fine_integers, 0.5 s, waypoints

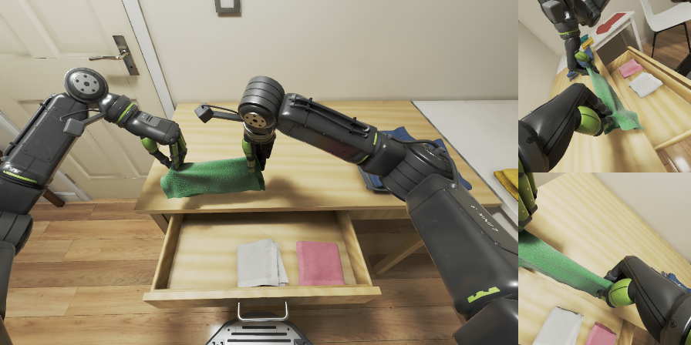R 473 21 943, -25 4 -97, 97 1 -25, 0, tips 15 37 125, 21 51 126, 2 49 125, -12 47 122, -27 87 110. L 470 215 956, -8 -10 -99, 1 99 -10, 0, tips 16 -36 124, 21 -51 126, 3 -48 126, -13 -47 122, -28 -49 109. Base. Head 0 49. Camera 102 2 1347, 66 0 -75, 0 -100 0
47273,2109,94293,-20713,-20745,2193,0,1494,3712,12463,2116,5093,12584,187,4853,12528,-1220,4692,12176,-2723,8714,10983,47006,21512,95626,-140,-30595,1588,0,1594,-3575,12439,2075,-5087,12580,282,-4837,12569,-1260,-4683,12169,-2797,-4898,10911,0,0,0,14,8515

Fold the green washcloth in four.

47041,2074,94495,-20769,-20723,2670,0,1995,7469,10477,1868,2778,11504,497,3908,11994,-1227,4806,12189,-2784,8794,10989,46814,21619,95200,-132,-30636,1605,0,1993,-7273,10534,1787,-2693,11382,496,-3710,11954,-1261,-4685,12172,-2788,-4894,10912,1,-15,2,-4,8516
